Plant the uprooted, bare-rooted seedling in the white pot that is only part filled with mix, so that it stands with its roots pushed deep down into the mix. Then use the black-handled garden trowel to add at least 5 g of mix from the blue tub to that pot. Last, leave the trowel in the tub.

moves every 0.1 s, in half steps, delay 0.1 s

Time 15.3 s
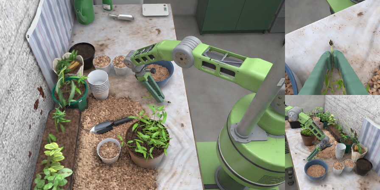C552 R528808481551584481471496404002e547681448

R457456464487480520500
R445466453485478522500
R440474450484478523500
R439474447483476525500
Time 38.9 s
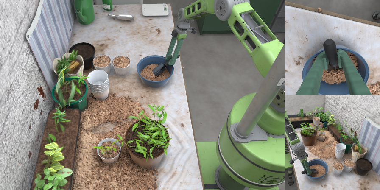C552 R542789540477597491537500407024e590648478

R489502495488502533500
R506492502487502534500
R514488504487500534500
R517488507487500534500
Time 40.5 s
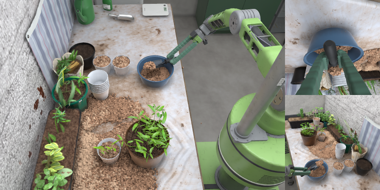C552 R544786541429564472537500407024e614675488

hold
hold
hold
hold
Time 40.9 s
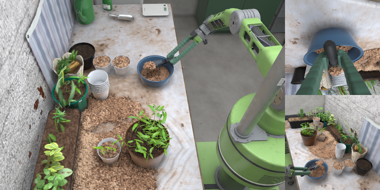C552 R544786541429564472537500407024e614675488

hold
hold
hold
hold
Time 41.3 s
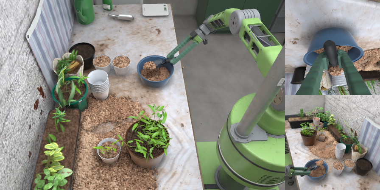C552 R544786541429565472537500407024e614675488

hold
hold
hold
hold
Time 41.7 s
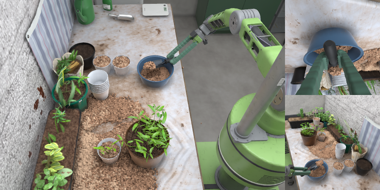C552 R544786541429565472537500407024e614675488

hold
hold
hold
R497498491
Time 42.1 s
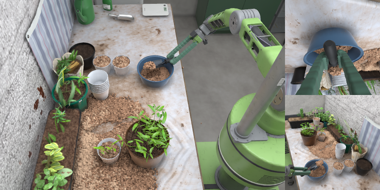C552 R544786541429565472537500407024e614675488

R493494478
R486488459
R480484443
R471484432498494499500
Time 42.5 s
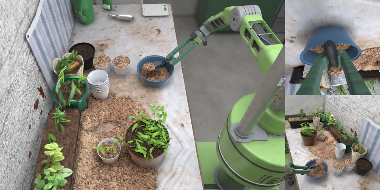C552 R543785537429564472536500407024e613668488

R460484427499490497500
R445488427501484498500
R434490429502478497500
R426494434502474497500
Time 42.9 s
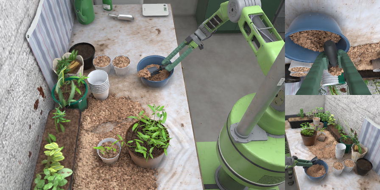C552 R533782521431565469542501409024e605655485

R422496433504472498500
R422494433504474498500
R424494434504474498500
R425494433504474498500
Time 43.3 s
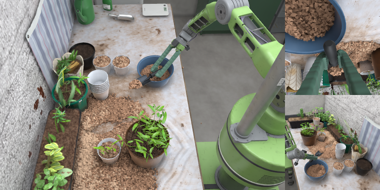C552 R517781506441569458560502420024e591654480

R426496431504474498500
R427494429504474498500
R430494429503474499500
R434494427503474499500
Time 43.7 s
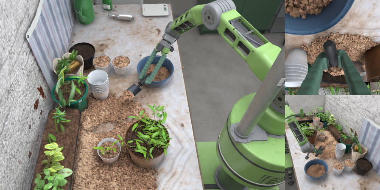C552 R500780491453572449575503434024e576655473

R437494422504474498500
R439494418504474498500
R440494417504476498500
R445494417504476498500
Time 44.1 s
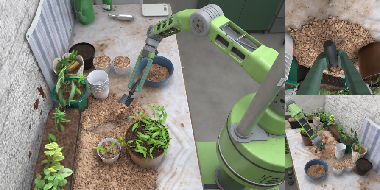C552 R485779473466574443587503451024e563657463

R449494415504474498500
R448496412501474498500
R451496412501474498500
R456494422503478499500
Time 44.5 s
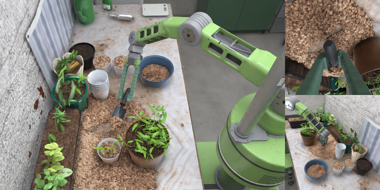C552 R473778454479577440595501469024e551660452

R463494437503482499500
R475496454501486498500
R485498473500492500500
R493500488
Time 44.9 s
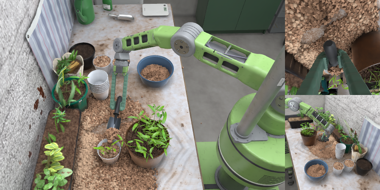C552 R465777440490579439599500484024e543664443

hold
hold
hold
R500498500
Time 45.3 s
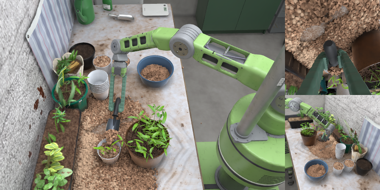C552 R464777438490579439599501485024e543665442

hold
R500498500501500498500
hold
hold
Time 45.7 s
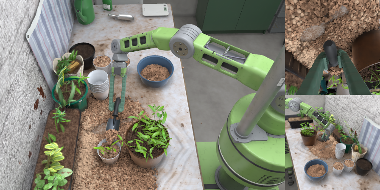C552 R464777438491579439599500485024e543665442

hold
R500500500
hold
hold
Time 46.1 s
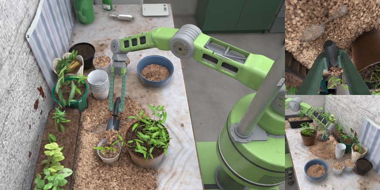C552 R464777438491579439599500485024e542665442

hold
hold
hold
hold
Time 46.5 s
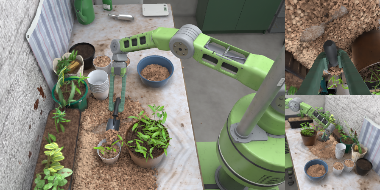C552 R464777438491579439599500485024e542665442

hold
hold
hold
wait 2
R499496497503500499500
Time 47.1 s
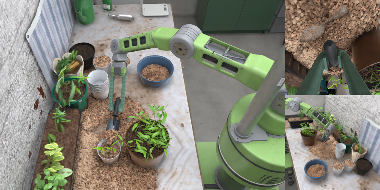C552 R464777438491579439599500485024e542665442

R499490494507500497500
R498480489513500495500
R497472483522500493500
R497466479528500490500
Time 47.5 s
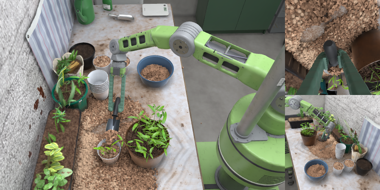C552 R464775437492582444599499485024e542659439

R497462476531502490500
R496460473532502488500
R497458472532502488500
R496458471532504485500
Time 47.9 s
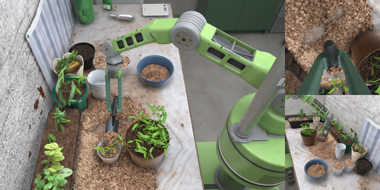C552 R463767432498593464598496482024e540640427

R494460469532506485500
R492464468531506487500
R495464465531508487500
R493462464529508486500
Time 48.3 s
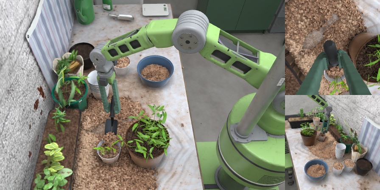C552 R462759425506599488597491477024e538630411

R493464464529508486500
R494470469526508486500
R495476475522508488500
R497484483514506493500
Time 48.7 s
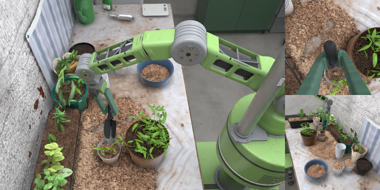C552 R460750417518598511594487467024e534633396

R498490489508504496500
hold
R499498497
hold
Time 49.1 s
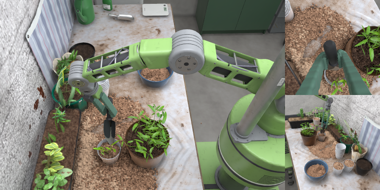C552 R460748415521597516592486464024e533635393

hold
hold
hold
hold
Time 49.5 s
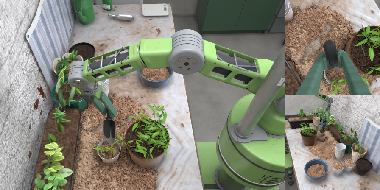C552 R460748415521597516592486464024e533634393

hold
hold
hold
hold
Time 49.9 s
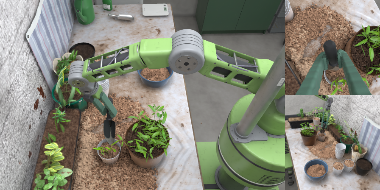C552 R460748415521597516592486464024e533634394

hold
hold
hold
hold
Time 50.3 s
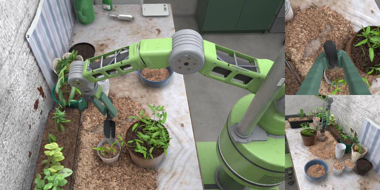C552 R460748415521597516592486464024e533634394

hold
hold
hold
hold
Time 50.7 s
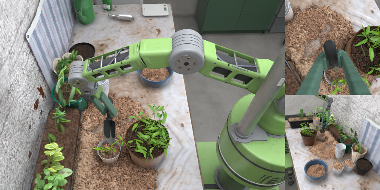C552 R460748415521597516592486464024e533634394

hold
hold
R499498512499498502500
R499496526495496504500
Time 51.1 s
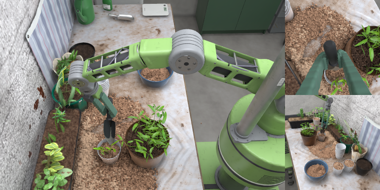C552 R460748415521597516592486464024e533634394

R497494551488496507500
R497492573483494508500
R499492588478492512500
R503492596479494513500
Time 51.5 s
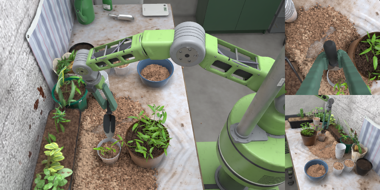C552 R459747425516598509594487469024e535632402

R516494598482502512500
R528500594488508511500
R543506589491514511500
R557508587494520508500
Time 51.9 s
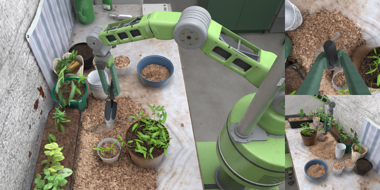C552 R463746446507600495595492470024e541629419

R563508586497522508500
R564510584496524507500
R565512582496526507500
R566512585497524505500
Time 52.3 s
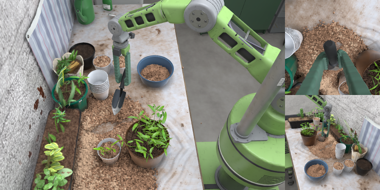C552 R476749465498599489589497454024e551622431

R567510583497524505500
R565510582496524507500
R564510584496524507500
R564510584496524507500
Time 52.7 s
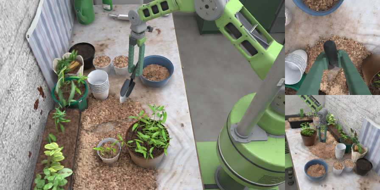C552 R493752486490599486577499437024e564619445

R564512584497526505500
R564512584497526505500
R564512584497524508500
R564510584497524508500
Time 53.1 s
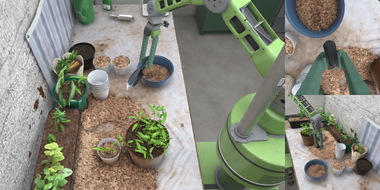C552 R505754503483597485565500424024e571620454

R566510585496524507500
R566512585496524507500
R565514582496524507500
R565516580498524506500
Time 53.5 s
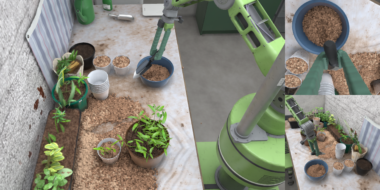C552 R520757522475596485550500414024e582625464

R569524570499518504500
R572538558499512504500
R569552541499506504500
R560560529
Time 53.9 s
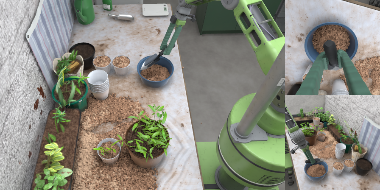C552 R537764538468594487537500407024e594634475

R540568515
R519570508
R502566501
R492556497500502500500
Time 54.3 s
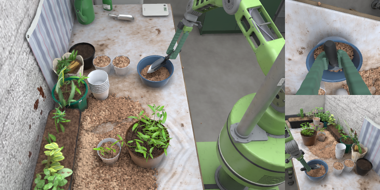C552 R544779542468594487537500407024e596645480

R484542494
R480532491
R480524491502500501500
R483518493
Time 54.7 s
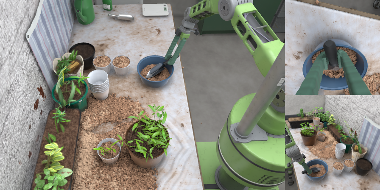C552 R541788540467594487537500407024e594650480

R489512495
R492508497499500502500
hold
hold
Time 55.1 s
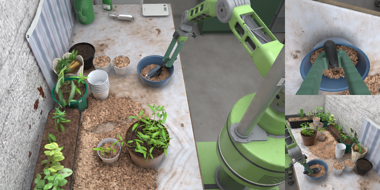C552 R538791539467593487537500407024e593652480

hold
hold
R500500500
hold
